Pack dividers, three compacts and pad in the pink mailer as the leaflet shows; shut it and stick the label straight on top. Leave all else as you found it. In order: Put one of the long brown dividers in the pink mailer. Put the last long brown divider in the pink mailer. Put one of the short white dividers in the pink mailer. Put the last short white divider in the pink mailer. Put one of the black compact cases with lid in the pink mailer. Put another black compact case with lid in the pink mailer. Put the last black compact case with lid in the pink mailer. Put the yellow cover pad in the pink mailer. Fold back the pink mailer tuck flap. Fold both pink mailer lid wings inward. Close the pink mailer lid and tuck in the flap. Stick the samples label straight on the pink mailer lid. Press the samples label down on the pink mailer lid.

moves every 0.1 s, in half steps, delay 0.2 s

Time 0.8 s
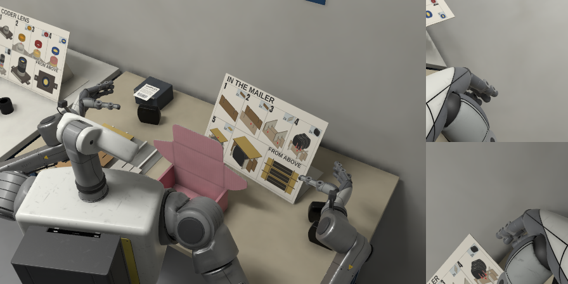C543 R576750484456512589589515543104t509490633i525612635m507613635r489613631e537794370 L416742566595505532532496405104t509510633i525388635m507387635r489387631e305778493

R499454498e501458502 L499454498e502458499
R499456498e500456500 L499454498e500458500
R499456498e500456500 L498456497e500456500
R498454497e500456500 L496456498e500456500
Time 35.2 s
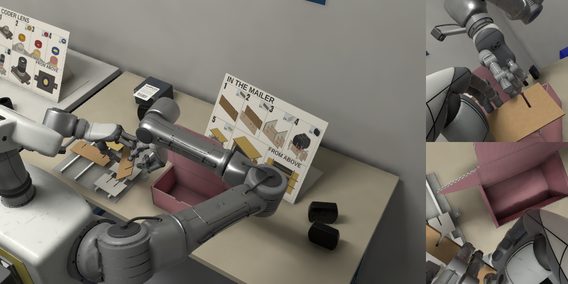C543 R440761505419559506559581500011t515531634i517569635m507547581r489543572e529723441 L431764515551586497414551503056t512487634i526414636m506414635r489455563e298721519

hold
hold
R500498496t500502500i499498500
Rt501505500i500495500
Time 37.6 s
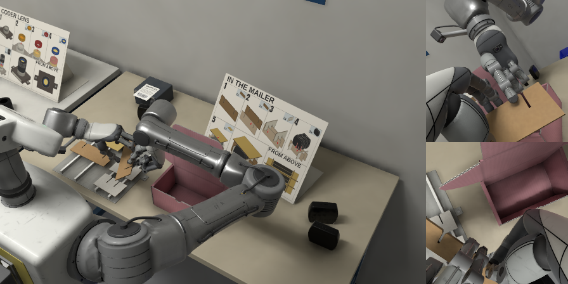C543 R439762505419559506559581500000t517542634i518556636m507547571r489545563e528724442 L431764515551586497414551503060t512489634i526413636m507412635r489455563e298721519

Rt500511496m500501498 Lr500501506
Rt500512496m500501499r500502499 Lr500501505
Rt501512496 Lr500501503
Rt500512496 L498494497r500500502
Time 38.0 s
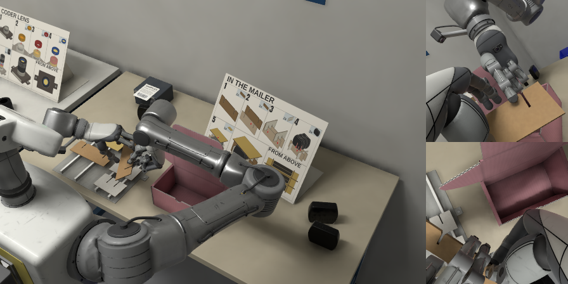C543 R439762505419559506559581500000t517542634i518556636m507548568r489546560e528724442 L431764515551586497414551503072t511493634i526405636m507406635r489456568e298721519

Rt500512496 L486476497
Rt500512496 L474460500501498502500r500500501
Rt500512496 L458464515499490506500
R502498496501498497500t500512496 L444484536498478511500
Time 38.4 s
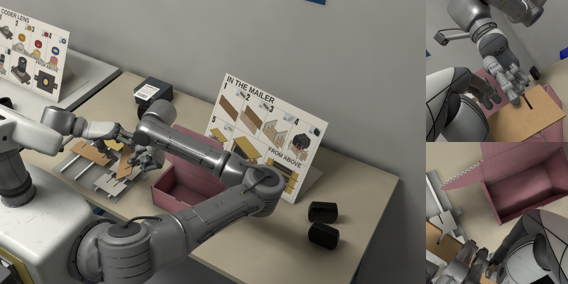C543 R439762505419559506559581500000t517542634i518556636m507549567r489547560e528724442 L430761515551586498414551503072t511493634i526405636m507405635r489456571e297719519

R512500497502492492500t500512496 L440518555496466517500
R526504495504484483500t500512496 L442548568495458522500
R543506494506474472500t500512496 L443566574495454525500
R554508492508466464500t500512496 L444568576495452525500
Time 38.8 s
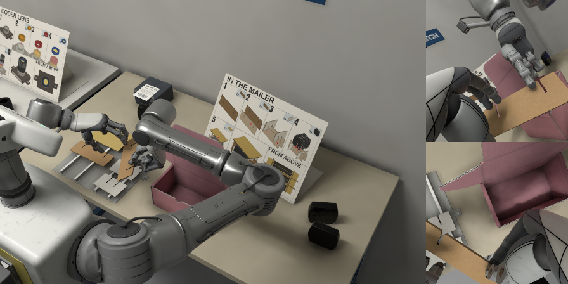C543 R440762505422562504562578503000t517542634i518556636m507549567r489547560e528723442 L418761524542590504411543486072t511493634i526405636m507405635r489457571e289710513

R558510491507462460500t500512496 L443568577493450523500e498518497
R557512489509460459500t500512496 L441566575491452523500
R557510489512460459500t500512496 L443566577488452522500
R559510488515460460500t500512496 L442568577488452522500
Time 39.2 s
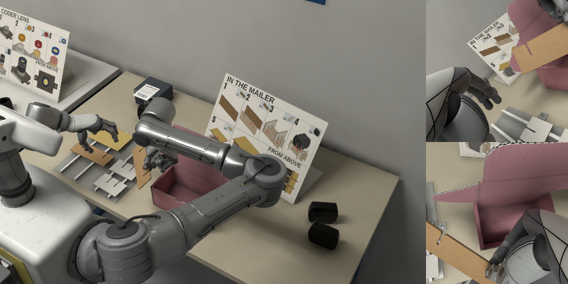C543 R452765503441580490576560524000t517542634i518556636m507549567r489547560e529716443 L405775541524597510415526454072t511493634i526405636m507405635r489457571e286713510

R561512487517462463500t500512496 L442566577487452520500
R560514486520462464500t500512496i502489496 L446564575486456519500
R560514486522462464500t500512496 L456552561489462516500
R559514484526460467500t500512496 L469538544494472513500
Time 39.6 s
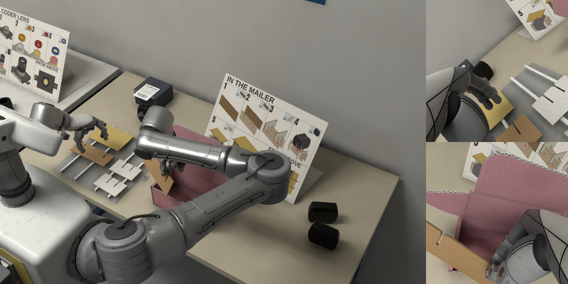C543 R466768501468594486579534552000t517542634i518556636m507549567r489547560e532711441 L392789557508600504433509426072t511493634i526405636m507405635r489457571e288716512

R557516482527460468500t500512496 L481520522498484508500
R555516482527464471500t500512496e533506443
R544512484521470477500t500512496
R533508488515478483500t500512496 L501498497500500500500
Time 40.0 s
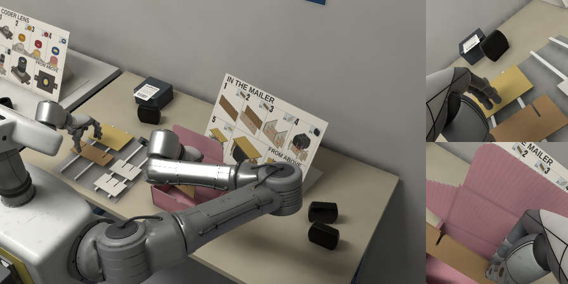C543 R479772499495600499565504576000t517542634i518556636m507549567r489547560e538711432 L386796566500600500446500416072t511493634i526405636m507405635r489457571e291720514

R519506493508488490500t500512496 L502500499
Rt500512496
Rt500512496
Rt500512496
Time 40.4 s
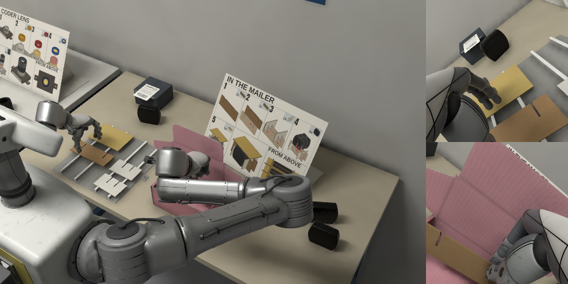C543 R485774498505600508553491584000t517542634i518556636m507549567r489547560e542711424 L386796565500600500446500416072t511493634i526405636m507405635r489457571e292720514

Rt500512496
R501498497t500512496
Rt500512496 L498496497
Rt500512496
Rt500512496
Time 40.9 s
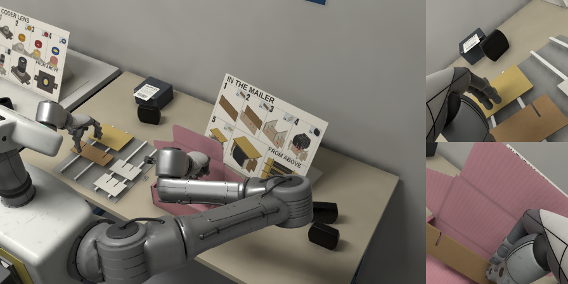C543 R485774498505600508553491584000t517542634i518556636m507549567r489547560e542712423 L386796566500600500446500416072t511493634i526405636m507405635r489457571e292720514

Rt500512496
Rt500512496
Rt500512496
R500512496502500499500t500512496
R500536493503504501500t500512496
R500558493503504501500t500512496
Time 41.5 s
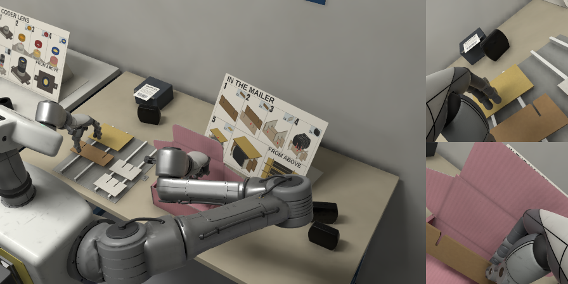C543 R485774498505600508554491584000t517542634i518556636m507549567r489547560e542712424 L386796566500600500446500416072t511493634i526405636m507405635r489457571e291720514

R500566493502504499500t500512496e491548501
R500566493t500512496e489544502
R500562496502502499500t500512496e492542498 L501496497
R501554497t500512496e490536499
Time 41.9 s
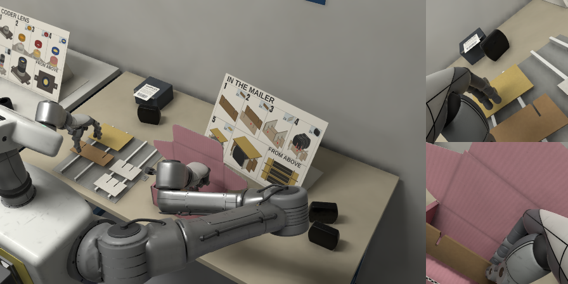C543 R485786497506599509556490582000t517542634i518556636m507549567r489547560e541720423 L386796565500600500446500416072t511493634i526405636m507405635r489457571e291720514

R501544497t500512496e493528497
R501532497t500512496e495524496
R500522496t500512496e498516497
R500512496t500512496e499508498
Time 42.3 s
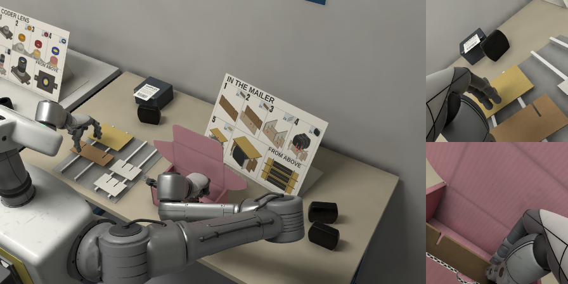C543 R485797497506599509556489582000t517542634i518556636m507549567r489547560e539727423 L386796566500600500446500416072t511493634i526405636m507405635r489457571e291720514

R501504497t500512496e500502500
Rt500511496
Rt500511496
Rt500511496
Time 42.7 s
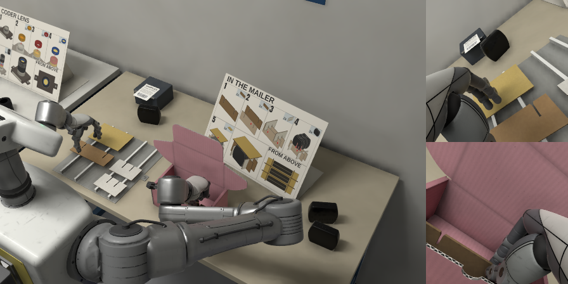C543 R485799497506599509556489582000t517542634i518556636m507549567r489547560e539729423 L386796565500600500446500416072t511493634i526405636m507405635r489457571e291720514

Rt500506498i501494498
Rt500500501i500501500
Rt500499500
hold
Rt500499499i500501500
hold
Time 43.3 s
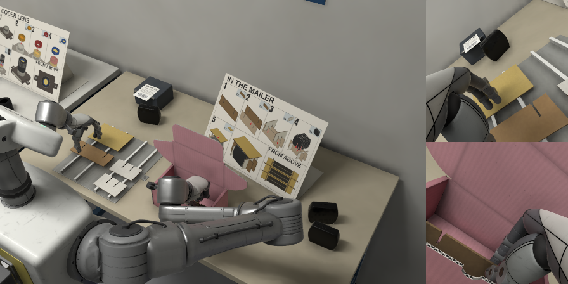C543 R485799497506599509556489582000t517540635i518558636m507549567r489547560e539730423 L386796565500600500446500416072t511493634i526405636m507405635r489457571e292720514

Rt500497500i500503500
hold
Ri500501500
hold
hold
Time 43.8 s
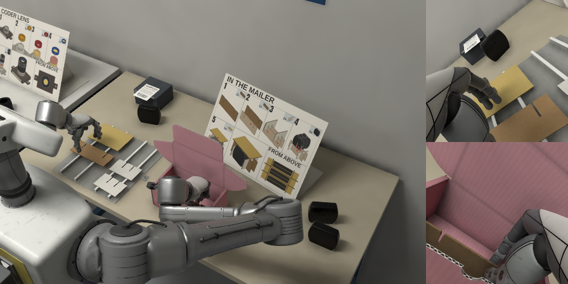C543 R485799497506599509556489582000t516538634i518560636m507549568r489547560e539730423 L386796566500600500446500416072t511493634i526405636m507405635r489457571e291720514

R501494497t500497500i499505500m500500502r500499503
R501490497i499506500m500498507r500499505
R501488497m500499504r500499506
R501488497m500499507r500499506
R501482497m500501504r500498505
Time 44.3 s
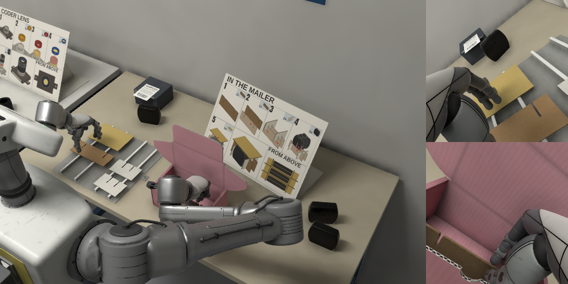C543 R485798497506599509556489582004t516535634i517563636m507548571r489546563e539729423 L386796566500600500446500416072t511493634i526405636m507405635r489457571e291720514

R501474497t500501501m500501504r500498504
R501458497m500500502e507472503
R498444497499502503500m500500502e505460508
R485432498494510509500t500501500
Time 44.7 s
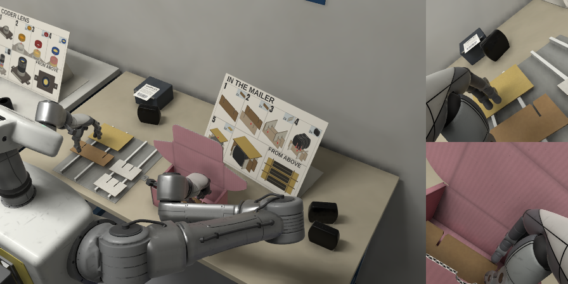C543 R485795497506599509556489582006t516535634i517566636m507548577r489544570e540727423 L386796566500600500446500416072t511493634i526405636m507405635r489457571e291720514

R469432501485522517500m500500502
R456438509475534528500
R448446515469542534500m500499501e469470563
R441452516467546538500e466474562
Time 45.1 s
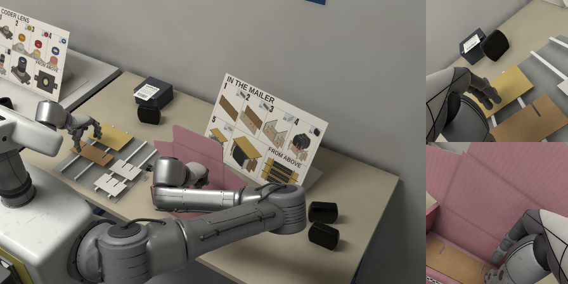C543 R482782497500600504563496578005t516536635i517566636m507548579r489543571e540720427 L386796565500600500446500416072t511493634i526405636m507405635r489457571e291720514

R442452513469546541500e467482552
R444452512473546543500
R445452511477546546500
R444456512481546548500
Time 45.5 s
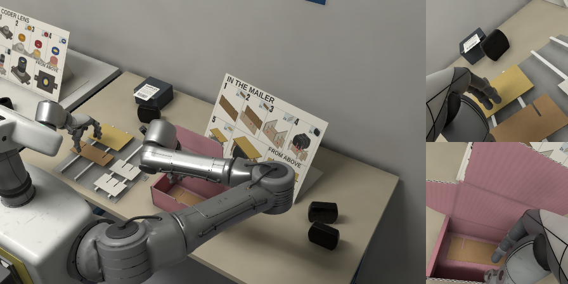C543 R469772500472595488580530552004t516536635i517566636m507547580r489543571e534715438 L386796566500600500446500416072t511493634i526405636m507405635r489457571e292720514

R444458509484546549500
R448460507487544546500
R452462507489540543500
R463472505492532536500
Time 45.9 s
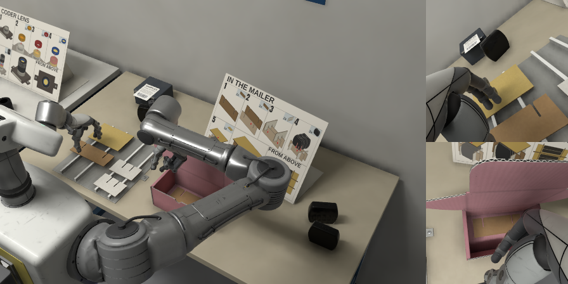C543 R456763502439579490576561519004t516536635i517566636m507547580r489543571e531716441 L386796565500600500446500416072t511493634i526405636m507405635r489457571e292720514

R475480502495522525500
R487488499497512514500
hold
R499498498
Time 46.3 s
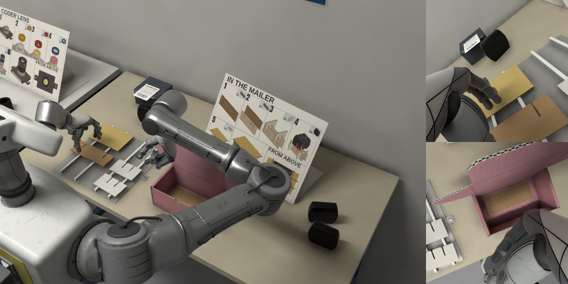C543 R447756504421561502561579499004t516536635i517566636m507547580r489543571e531721440 L386796565500600500446500416072t511493634i526405636m507405635r489457571e291720514

hold
hold
L501498497t500501500i499497500m500506499
Lt499506501i496492501m499524490
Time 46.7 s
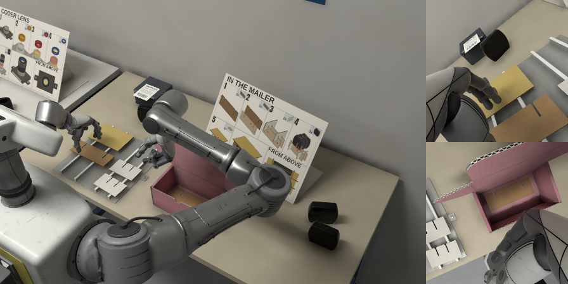C543 R447755505420559503559580497004t516536635i517566636m507547580r489543571e531721440 L386796566500600500446500416072t511493634i526405636m507405635r489457571e291720514

Lt498512500i494490501m499539470
Lt498514498i493487498m500537457
Li494492498m501520460
Lt499505499m501507477
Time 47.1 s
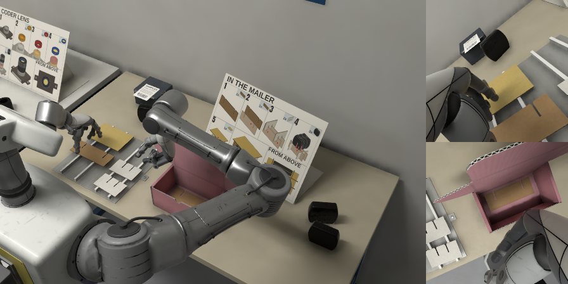C543 R447755505420559503559580497004t516536635i517566636m507547580r489543571e531721440 L386796566500600500446500416069t510503635i521394637m505441613r489457571e291720514

hold
Lm500500497
Lt500498501i500502501
Lt501494501i500507501
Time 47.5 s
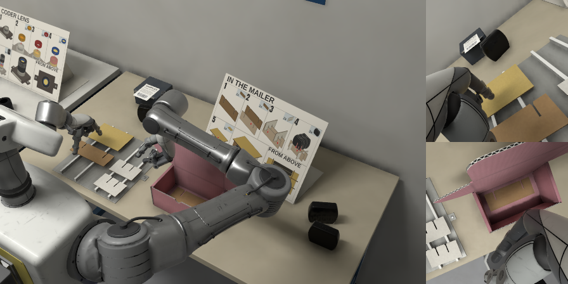C543 R447755505420559503559580497004t516536635i517566636m507547580r489543571e531721440 L386796566500600500446500416073t509510633i516388634m506453581r489457571e291720514

Lt501491501i500510501
Lt502490501i500509500
Lt501493500i500505499
Li500506499
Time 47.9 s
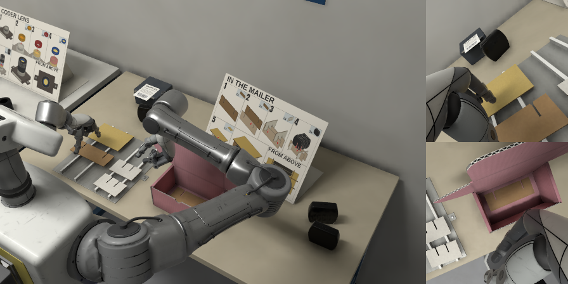C543 R447755505420559503559580497004t516536635i517566636m507547580r489543571e531721440 L386796566500600500446500416062t510503634i516399637m506453580r489457571e291720514

Lt501498498i500508496
Lt501495499i500510493
Lt502492496i500504496
Lt502493495i500502496
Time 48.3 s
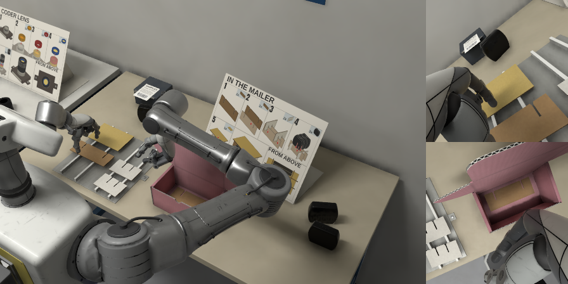C543 R447755505420559503559580497004t516536635i517566636m507547580r489543571e531721440 L386796566500600500446500416049t511496634i516409633m506453580r489457571e291720514

Lt501495495
Lt500497499i500502499
Lt500494500i500506499m500500497r500500497
Lt500499500i500501500m500501500r499500500
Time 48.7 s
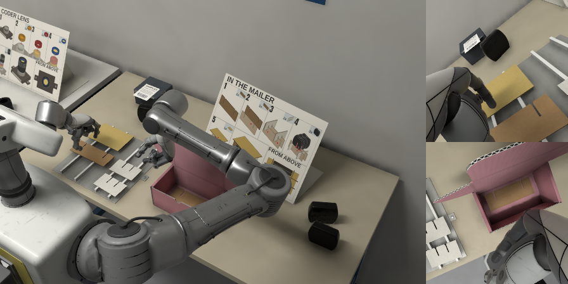C543 R447755505420559503559580497004t516536635i517566636m507547580r489543571e531721440 L386796566500600500446500416038t513487628i516413628m506453580r489457571e291720514

Lt500501498i500498500r500500501
Lm500500501
Lt500500498
Rt500501500i500499500
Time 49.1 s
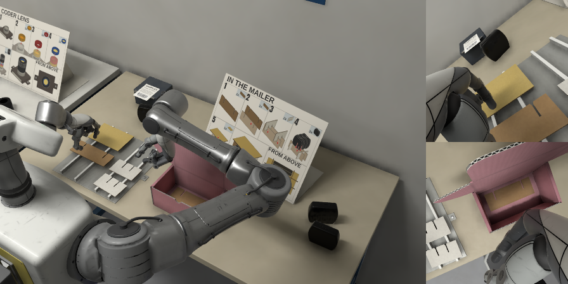C543 R447755505420559503559580497004t516536635i517566636m507547580r489543571e531721440 L386796566500600500446500416036t513486628i516414628m506453580r489457571e291720514

R510498494503494498500t499497500i499502500
R525498487508486495500t499494499i499506499
R545498478513472491500t498491499i499509499
R564496471519460485500t498490500i499511500
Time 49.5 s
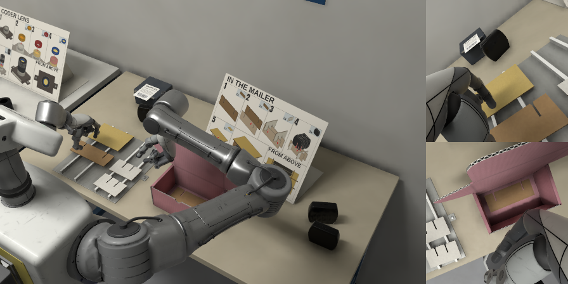C543 R448755504420560502560580500006t516535635i517566636m507547580r489543571e531721439 L386796566500600500446500416036t513485626i516413628m506453580r489457571e291720514

R577496465524450482500t498489500i500511500 L501480497
R585496462526446481500t498489500i500511500 L501456497
R587496458525442479500t498491500i500509500 L513438482
R589496457526442478500t499494500 L528432463e508468512
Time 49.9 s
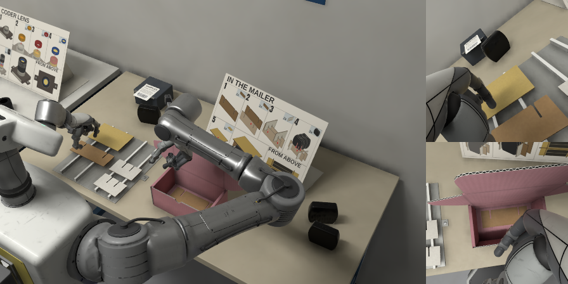C543 R462755498429569488564571531025t514522634i516580635m507547580r489543571e538719430 L386794566500600500446500416036t513485626i516413628m506453580r489457572e291719514

R589496457528442480500 L550444442e523492521
R589496457528442480500i500501500 L567462424
R586496457526442478500 L578476410
R586496457526442478500 L579478409
